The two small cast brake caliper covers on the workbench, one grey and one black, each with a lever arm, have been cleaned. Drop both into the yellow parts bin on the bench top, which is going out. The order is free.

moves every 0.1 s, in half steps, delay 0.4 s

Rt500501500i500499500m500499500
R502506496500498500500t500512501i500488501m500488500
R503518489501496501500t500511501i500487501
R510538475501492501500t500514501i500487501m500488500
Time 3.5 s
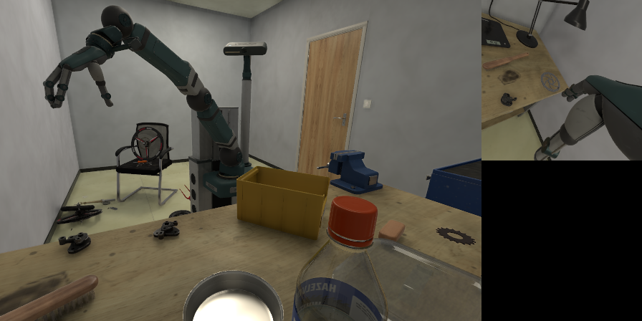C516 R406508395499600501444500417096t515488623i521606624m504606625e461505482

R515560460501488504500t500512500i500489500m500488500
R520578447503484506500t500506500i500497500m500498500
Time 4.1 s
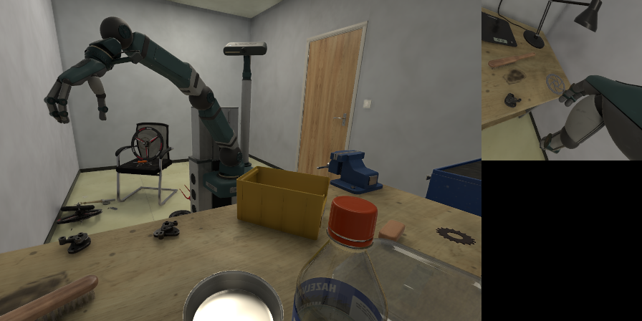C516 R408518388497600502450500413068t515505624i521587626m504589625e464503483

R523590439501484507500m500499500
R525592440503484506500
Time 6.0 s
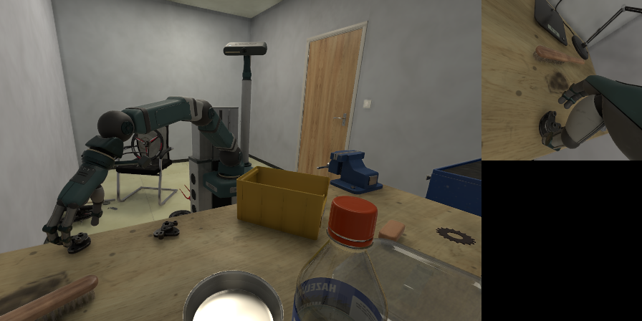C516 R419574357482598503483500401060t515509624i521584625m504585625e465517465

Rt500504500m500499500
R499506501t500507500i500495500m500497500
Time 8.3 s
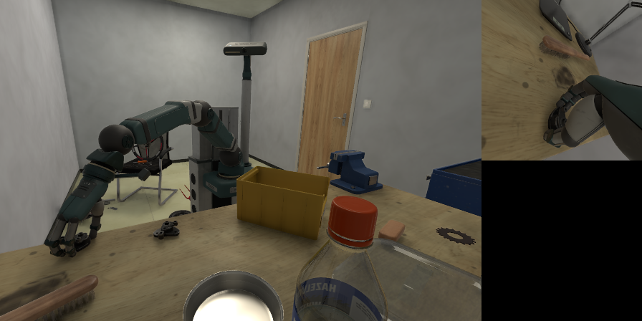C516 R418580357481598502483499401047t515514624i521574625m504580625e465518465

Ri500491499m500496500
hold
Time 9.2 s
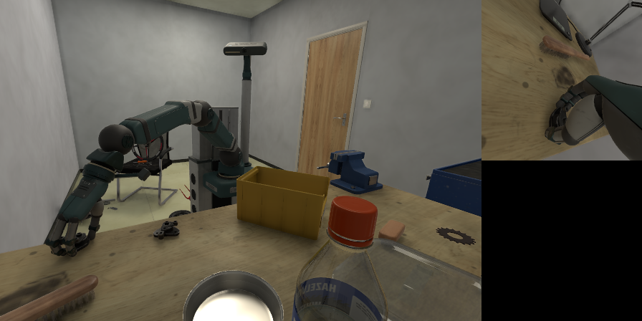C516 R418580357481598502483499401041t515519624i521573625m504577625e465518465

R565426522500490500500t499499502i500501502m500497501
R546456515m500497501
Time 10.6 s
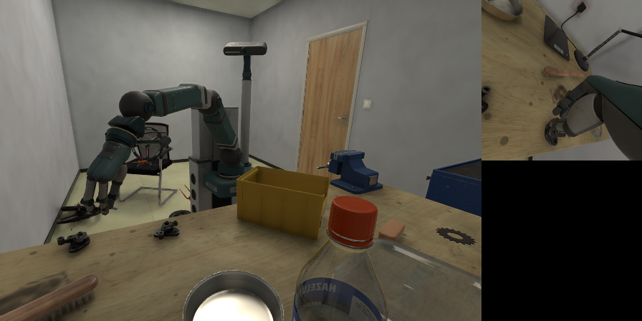C516 R431561362480598502490500400007t515536624i521555626m504560625e472508473

R469508495496520490500i500524499m500518500
R456510493495526486500i500514499m500514500
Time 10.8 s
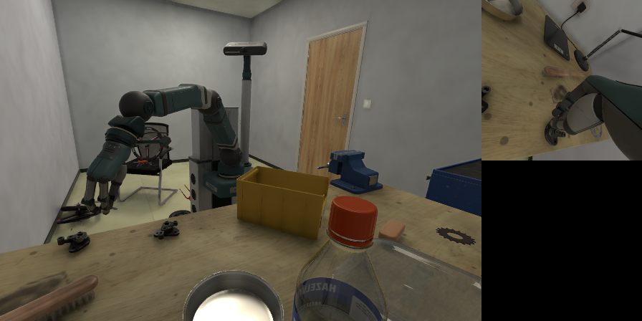C516 R431561362480598502490500400001t515538625i521552626m504557625e472507473

R449512492495530483500m500507500
R449514492495532483500
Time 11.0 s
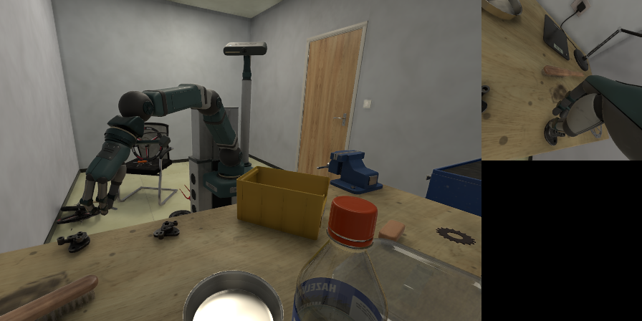C516 R430561362481598502489500401016t515530625i521560626m504563625e471508473

R456518493494528484500
R466518495495522488500
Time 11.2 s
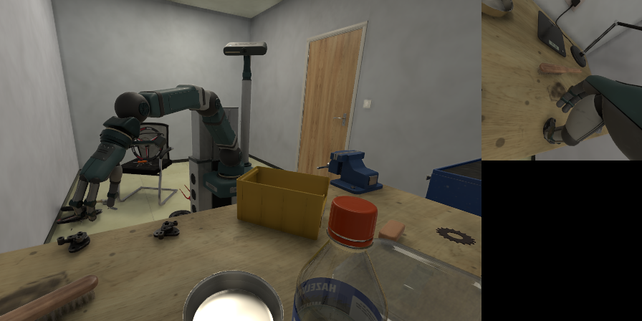C516 R427562361484599502482499402049t515514625i521579626m504577626e470509471

R480514496496514493500
R489512499499508496500
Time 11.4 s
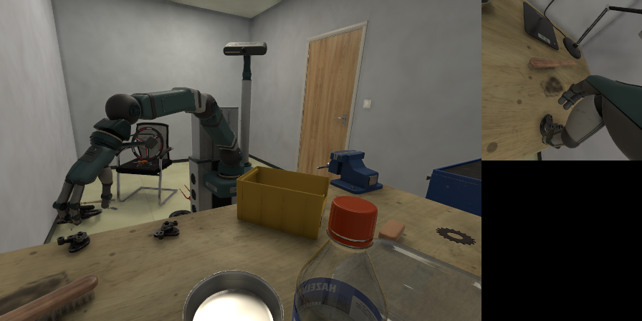C516 R422563360491600501471499404058t515510625i521584625m504583625e467512469

R496506501500504497500
hold
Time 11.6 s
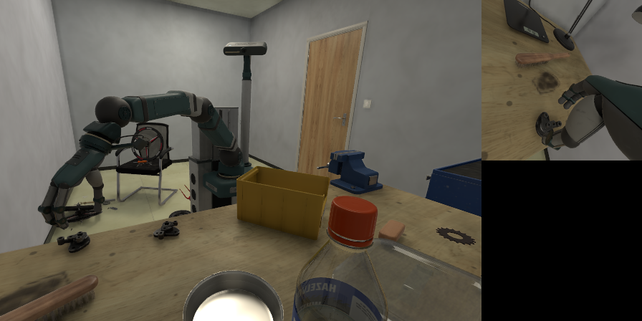C516 R418565359497600500461499408059t515509625i521584625m504584625e464515468

hold
R500510500
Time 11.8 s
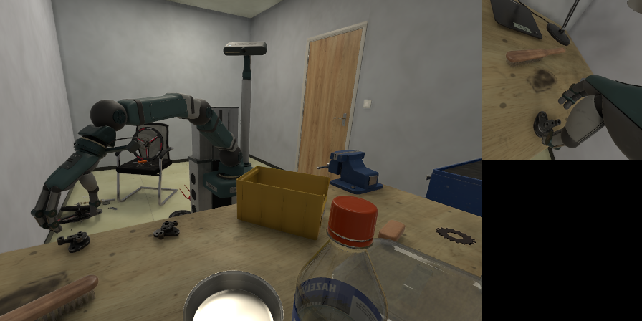C516 R416567358501600499456499410060t515509625i521584625m504584625e463517467

R501522499
R501536499
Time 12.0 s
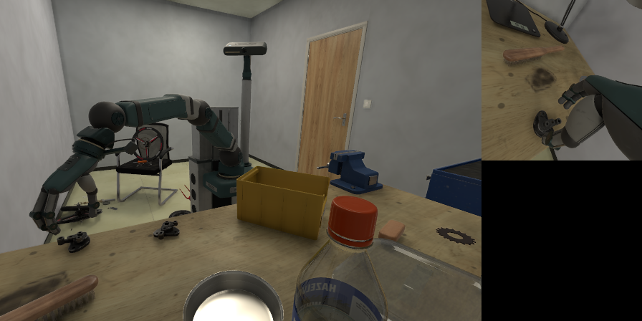C516 R415568359502600499454500411060t515509625i521584625m504584625e463517466

R503544500
R503542500
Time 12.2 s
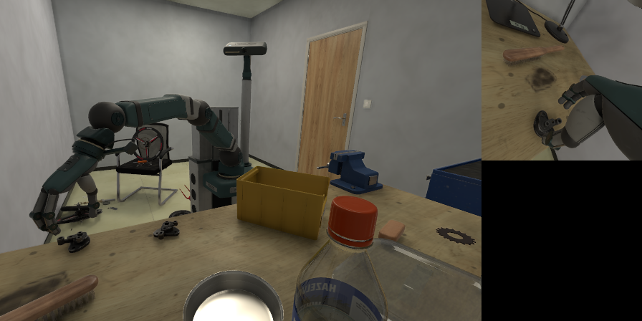C516 R415568359502600499454500411060t515509625i521584625m504584625e463517466

R501534499t500505500i500495500m500496500
R500522500i500497500m500498500
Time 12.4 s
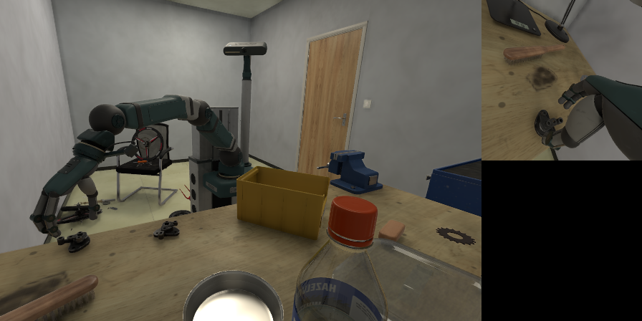C516 R415570358502600499454500411060t515509625i521584625m504584625e463517466

R500512500i500496500m500496500
R500506500t500504500i500498500m500499500
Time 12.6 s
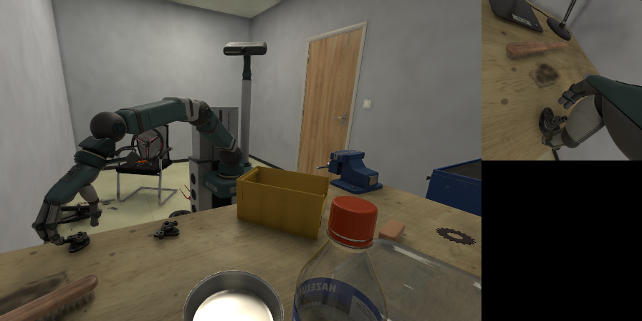C516 R415575358502600499454500411060t515509625i521584625m504584625e463517466

R500502500t500499500i500499500
Rt500500499m500499500
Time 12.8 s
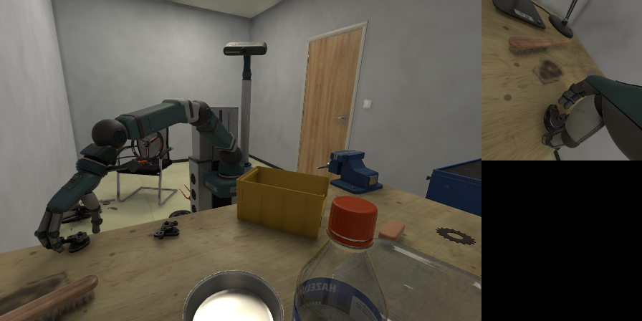C516 R416579358502600499454500411058t515510625i521583625m504583625e463518466

Rt500504500i500495500m500495500
hold
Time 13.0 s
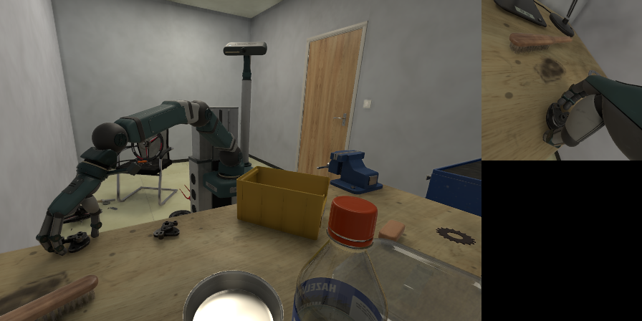C516 R416580358502600499454500411052t515514625i521581625m504581626e463518466

Ri500495500m500495500
Rt500504500i500495500m500495500
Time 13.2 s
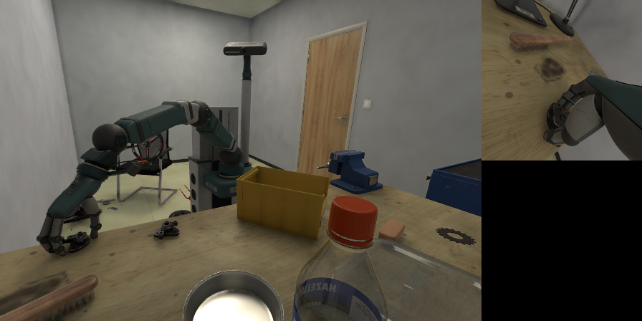C516 R416580358502600499454500411051t515514625i521580625m504580625e463518466

Rt500499500i500501500m500495500
Rm500495500
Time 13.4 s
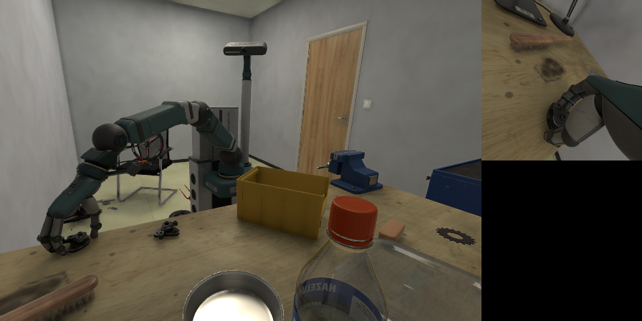C516 R416580358502600499454500411047t515516624i521578625m504578625e463518466

Rm500495500
Rm500495500
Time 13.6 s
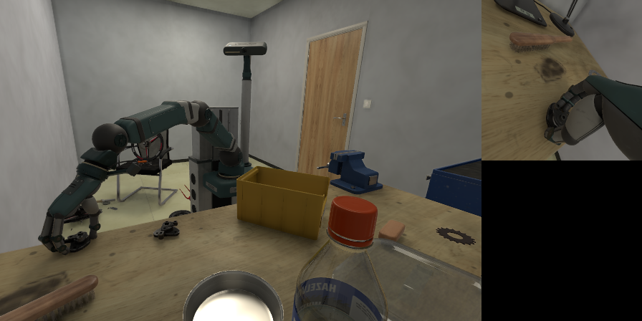C516 R416580358502600499454500411042t515518625i521575625m504575625e463518466

Rm500495500
Rm500495500
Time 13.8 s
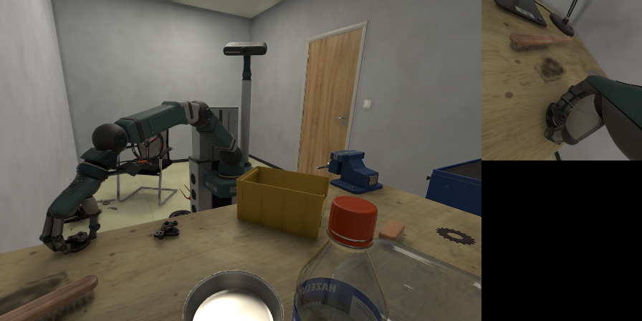C516 R416580358502600499454500411041t515518625i521575625m504572625e463518466

Rm500494500
Rt500504500i500498500m500499500
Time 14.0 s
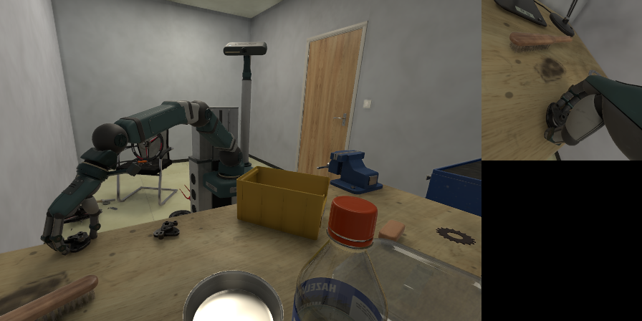C516 R416580358502600499454500411041t515517625i521577625m505569626e463518466

Rt500509499i500496500m500499499
Rt500511498i500495499
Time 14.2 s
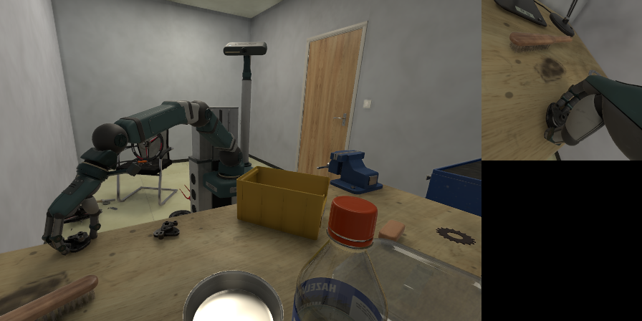C516 R416580358502600499454500411040t515517625i521577625m505566626e463518466

Rt500510498i500495499m500496498
Ri500495499m500494498
